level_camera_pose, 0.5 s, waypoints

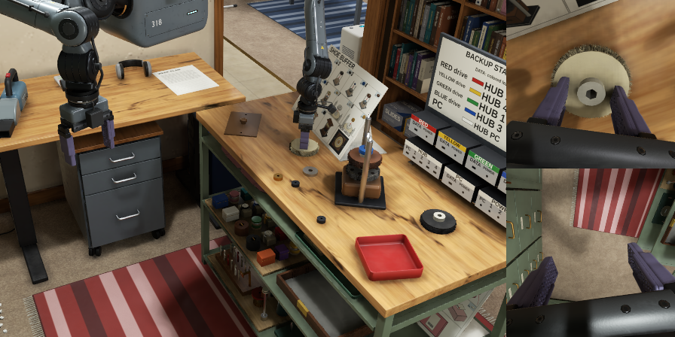R -347 705 1157, 0 100 0, 66 0 75, 94. L 219 1063 1850, 0 100 0, -13 0 -99, 56. Base. Camera 1099, 2 54 84, 100 -3 0
R413676539500600500566500575094 L555766712500600500487500401056 B500500500

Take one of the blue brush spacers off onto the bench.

L556759711500600500486500401066
